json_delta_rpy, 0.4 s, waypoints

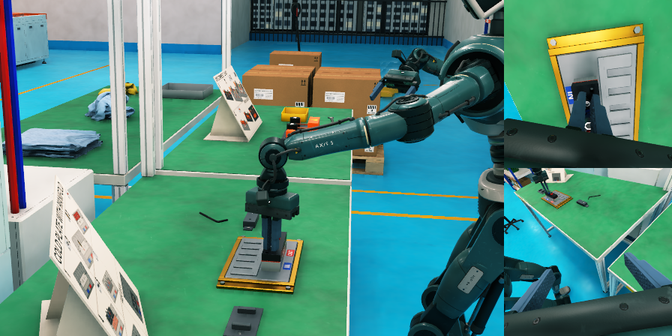R 365 -287 270, 29 77 -57, 94 -35 0, 110. L 418 636 71, 0 0 -100, 99 -11 0, 9. Base. Camera -86 1964 626, 37 -89 -26, -92 -39 2

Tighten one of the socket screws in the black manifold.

{"right": {"position": {"x": 0.2, "y": -0.1, "z": 0.2}}, "left": {"position": {"x": 3.3, "y": -1.5, "z": -0.1}, "rotation": {"roll": 0.2, "pitch": -0.3, "yaw": -37.8}, "grip": 0.00}, "base": {"forward": 0.0, "left": -0.5, "turn_left": 0.0}}
